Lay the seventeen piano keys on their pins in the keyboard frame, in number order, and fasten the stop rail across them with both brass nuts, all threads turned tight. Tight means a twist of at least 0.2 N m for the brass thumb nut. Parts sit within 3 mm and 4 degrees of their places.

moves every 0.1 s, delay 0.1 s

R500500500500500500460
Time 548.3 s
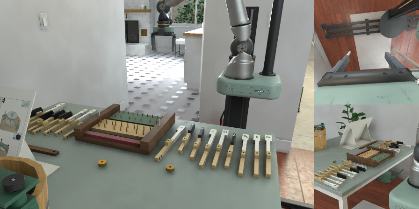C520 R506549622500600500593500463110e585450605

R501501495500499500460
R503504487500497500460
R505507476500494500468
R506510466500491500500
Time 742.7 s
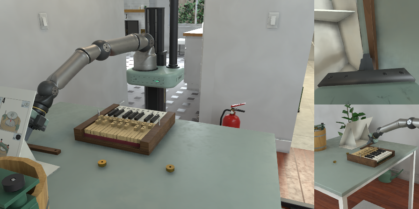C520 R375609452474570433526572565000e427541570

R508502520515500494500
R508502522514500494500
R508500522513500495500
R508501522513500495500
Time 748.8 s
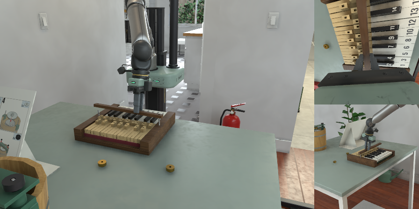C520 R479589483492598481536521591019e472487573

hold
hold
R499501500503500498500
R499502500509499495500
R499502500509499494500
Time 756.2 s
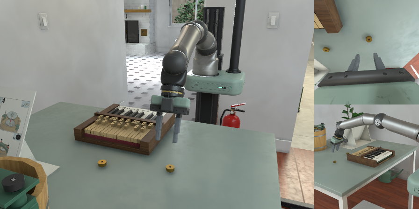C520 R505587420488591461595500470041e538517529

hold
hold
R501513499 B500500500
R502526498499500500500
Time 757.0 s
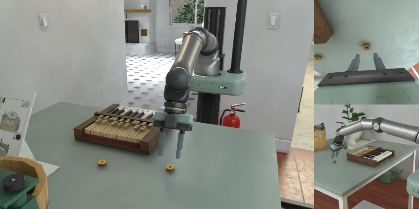C520 R506601419488591460595499470041e540524526

R500521500
R499515500
R500508500
R500505500
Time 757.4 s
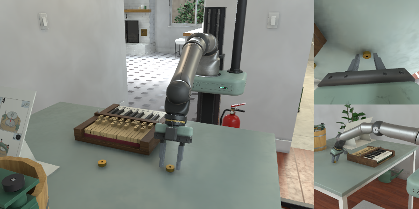C520 R507610419488591460595500470041e540530525

R500501500
hold
hold
R500500500500500500472
hold
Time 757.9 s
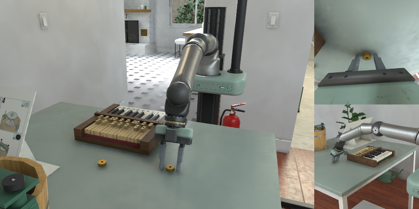C520 R507610419488591460595500470041e540530525

hold
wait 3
R500499500
R500493500
R500485500
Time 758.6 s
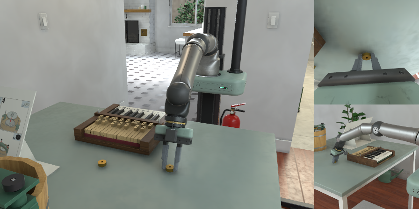C520 R507610419488591460595500470025e540530525

R500475500
R500468501
R499460507
R497460516500501500500
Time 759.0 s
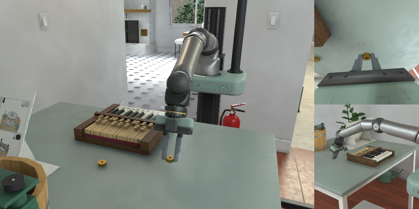C520 R507600419487591460595500470025e540523526

R495470529500503500500
R494484541501504500500
R494493546501504499500
R493498547501504499500
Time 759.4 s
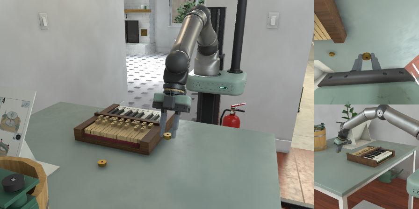C520 R505587432486590460594500466025e541500534

R492500548501504500500
R493500548500504500500
R493500548500505500500
R493500547501505500500
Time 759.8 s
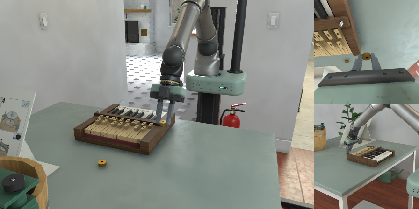C520 R501586456483590461591499460025e540480548

R494501541
R495503534
R497507522500501500500
R498508512500501500500
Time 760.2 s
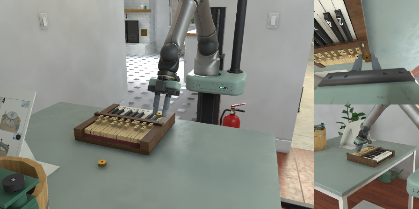C520 R499587471482591462590500456025e539474555

hold
R500501501
R500500500
hold
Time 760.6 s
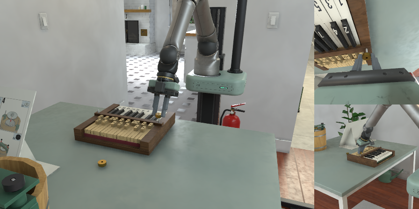C520 R498589474482591462590500456025e539474555

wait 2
R500501500
R501502500
R501503500
R501504501
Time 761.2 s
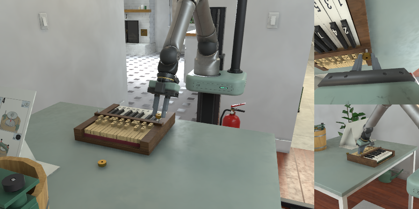C520 R498590474482591462590500456025e539474555

R500504500
R500504500
R500505500
R500505500
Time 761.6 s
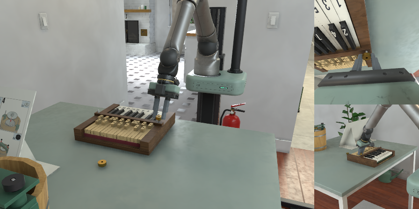C520 R499592475481591462590500456025e538475554

R500504500
hold
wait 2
R500501500500500500511
hold
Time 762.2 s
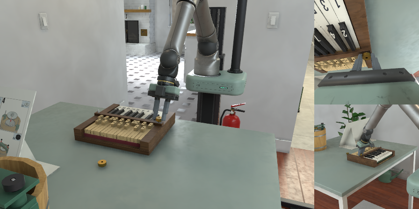C520 R499593475482591462590500456025e538475554

hold
hold
R500500500501500499500
R500500501507500496500
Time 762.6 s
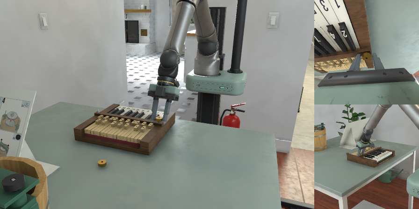C520 R499593475482591463590499456036e537476554

R500501501514500494500
R500501501517500492500
R501501501517500492500
R500501501517500492500
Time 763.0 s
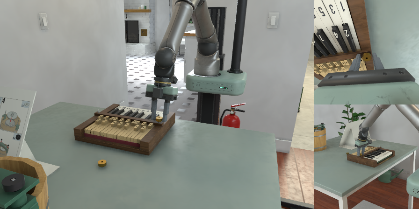C520 R499594475491598482590500456036e536480550

R501501501516496492500
R500501501510478496500
R500501500503459499500
R500500500500452500500
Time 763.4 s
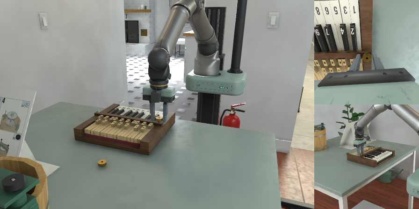C520 R499594476500600500598500478036e532488545

R500500500500450500500
R500500500500449500500
R500500500500450500500
R500500500500450500500
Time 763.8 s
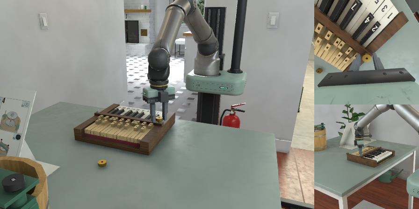C520 R499594475500600501585500553036e526489548

R500500500500450500500
R500500500500450500500
R500500500500451500500
R500500500500458500500
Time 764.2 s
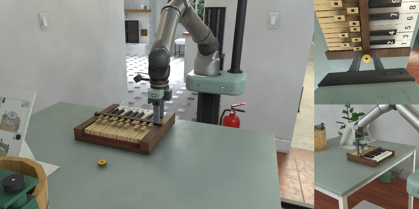C520 R499594475500600501524500597036e521490551

R500500500500468500500
R500500500500482499500
hold
hold
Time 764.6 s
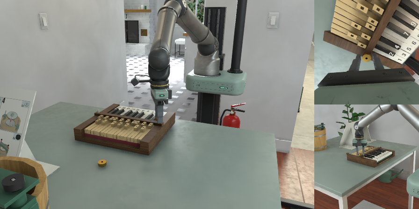C520 R499594475500600501484499599036e517492552

hold
hold
R501500499499500501477
hold
R500500500500500500500
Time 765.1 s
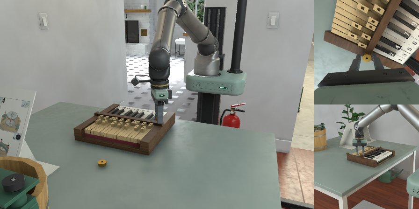C520 R499594475499600500484500599025e517491553

hold
R500500500500504500500
R500500500500522500500
R500500500500541500500
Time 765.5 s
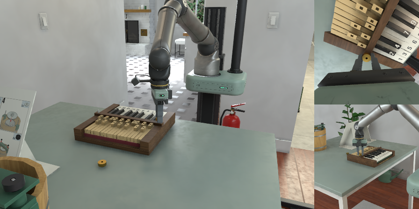C520 R499594475499600500491500600024e517491552

R500500500500549500500
R500500500500551500500
R500500500500551500500
R500500500500551500500
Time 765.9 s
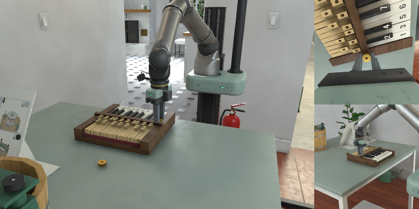C520 R499594475500600500562500579024e523489550

R500501500500551500500
R500501500500551500500
R500500500500551500500
R500500500500551500500
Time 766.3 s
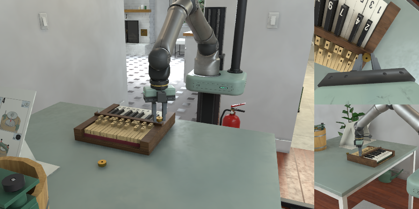C520 R499594475500600500599500511024e529489547

R500500500500551500500
R500500500500549500500
R500500500500536500500
R500500500500523500500
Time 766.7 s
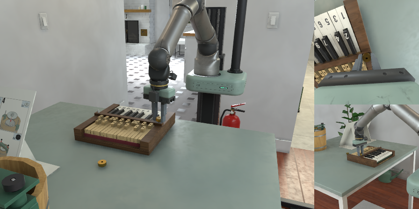C520 R499594475500600500580500440024e535488544

R500500500500518500500
R500500500500517500500
R500500500500517500500
R500500500500519500500
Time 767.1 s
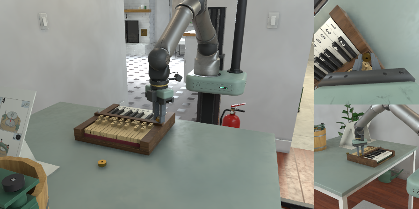C520 R499594475500600500560500420024e537489542

R500500500500531500500
R500500500500544500500
R500500500500550500500
R500500500500551500500
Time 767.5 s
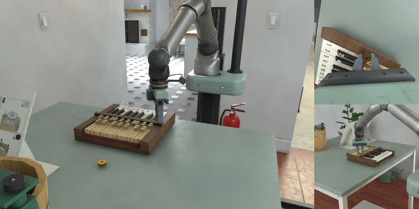C520 R499594475501600500499500400024e542489540

R500500500500551500500
R500500500500549500500
R500500500500536500500
R500500500500523500500
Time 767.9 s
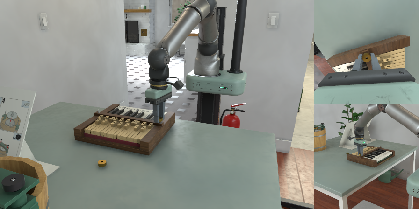C520 R499594475500600500436500423024e548491537

R500500500500518500500
R500500500500517500500
R500500500500517500500
R500500500500519500500
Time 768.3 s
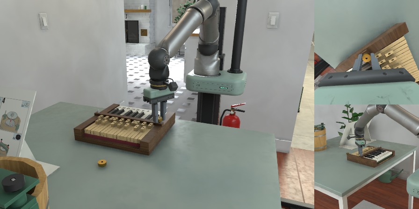C520 R499594475500600500419500441024e549492536

R500500500500531500500
R500500500500543500500
R500500500500541500500
R500500500500532500512
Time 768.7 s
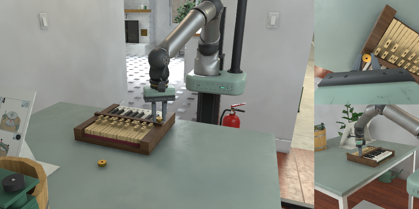C520 R499594475500600499401500489024e553493535

R500500500500518500500
R500500500500506500500
hold
hold
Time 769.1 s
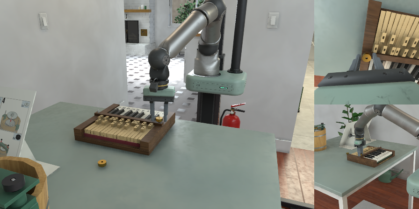C520 R499594475500600499401500513036e555494534

hold
R500500500500477500500
R500500500500454500500
R500500500500448500500
R500500500500448500500
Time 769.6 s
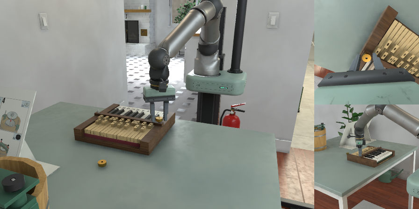C520 R499594475500600500409500459036e551492536

R500500500500447500500
R500500500500447500500
R500500500500447500500
R500500500500448500500
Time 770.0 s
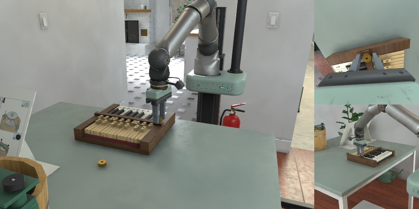C520 R499594475500600500458500409036e546490538

R500500500500448500500
R500500500500447500500
R500500500500447500500
R500500500500448500500
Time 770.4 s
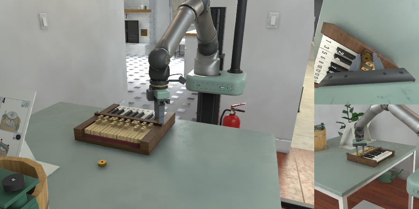C520 R499594475500600500538500408036e540489541

R500500500500448500500
R500500500500448500500
R500500500500447500500
R500500500500447500500
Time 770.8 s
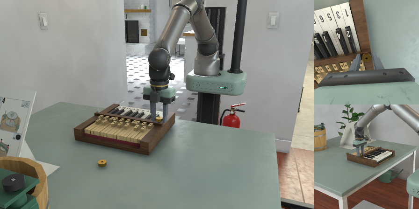C520 R499594475500600500593500464036e534488544

R500500500501448500500
R500500500501448500500
R500500500500447500500
R500500500500447500500
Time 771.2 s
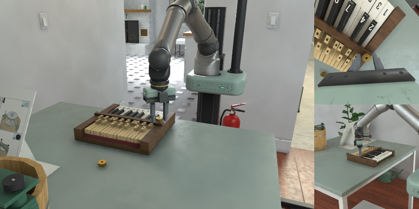C520 R499594475500600501590500544036e527489547

R500500500500448500500
R500500500500448499500
R500500500500447499500
R500500500500447500500
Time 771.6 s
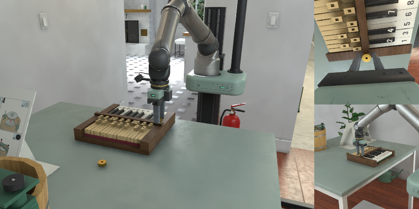C520 R499594475500600500529500596036e521490550

R500500500500448500500
R500501500500449500500
R500501500499457500500
R500500500499467500500
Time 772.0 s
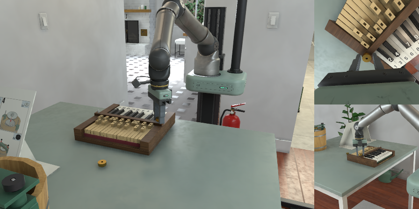C520 R499594475500600500453500588036e515493553

R500500500500482500500
hold
hold
R499500500500500500477
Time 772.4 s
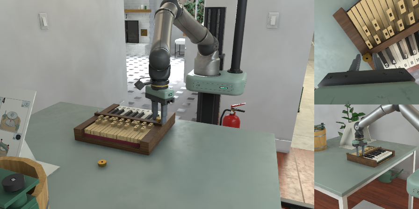C520 R499594475500600500434500575036e512494554

hold
hold
hold
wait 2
R500500500500523500500
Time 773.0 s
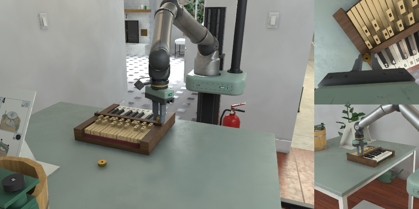C520 R499594475500600500434500575024e512494554

R500500500500546500500
R501500500500552500500
R501500500500552500500
R501500500500553500500
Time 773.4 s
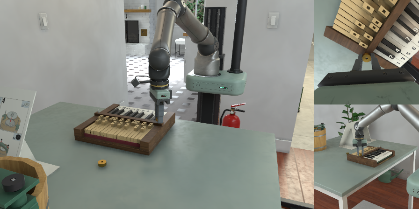C520 R499594475499600500483500599024e517492552

R500500500500553500500
R500500500500553500500
R500500500500553500500
R501500500500552500500
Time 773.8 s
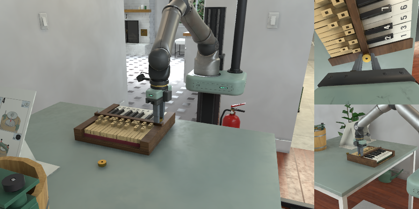C520 R499594475500600500561500580024e523490549

R500500499500553500500
R500500499500553500500
R500500499500552500500
R500500499500552500500
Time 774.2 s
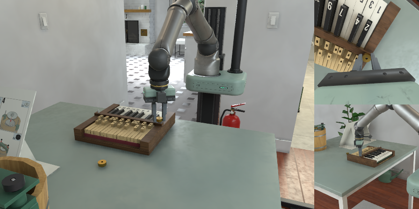C520 R499594475500600500599500510024e529489546

R500500499500553500500
R500500499500553500500
R500500499500553500500
R500500499500552500500
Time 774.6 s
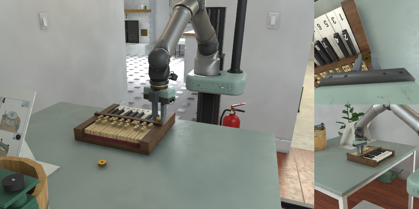C520 R499594475500600500576500434024e536489543

R500500499500552500500
R500500500500553500500
R500500500500553500500
R500500500500553500500
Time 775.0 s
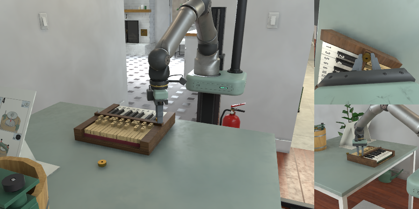C520 R499594475501600500504500400024e542489540

R500500500500552500500
R500500500500552500500
R500500500500553500500
R500500500500553500500
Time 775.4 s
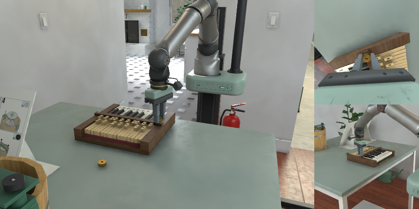C520 R499594475500600499430500429024e548491537

R500500500500551500500
R500500500500543500500
R500500500500533500512
R500500500500518500500
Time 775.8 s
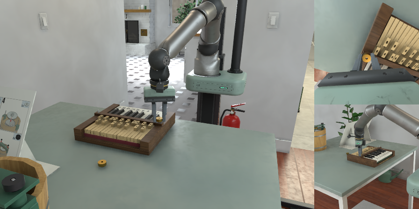C520 R499594475500600499400500496024e554494534

hold
R500500501500501500500
hold
hold
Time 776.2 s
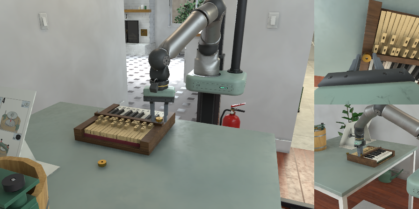C520 R499594475500600499401500513036e555495534

hold
R499500500501477500500
R499500500501454500500
R500500500500448500500
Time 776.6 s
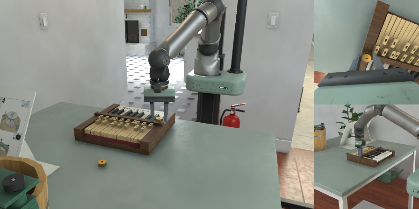C520 R499594475500600500402500478036e553493535

R501500500499447500500
R500500500500447500500
R500500500500447500500
R500500499500447500500
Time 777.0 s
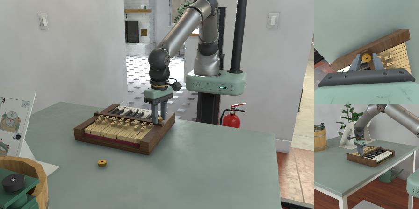C520 R499594475500600500441500419036e548491537

R500500500500448500500
R500500500500448499500
R500500500501447499500
R500500500500447500500
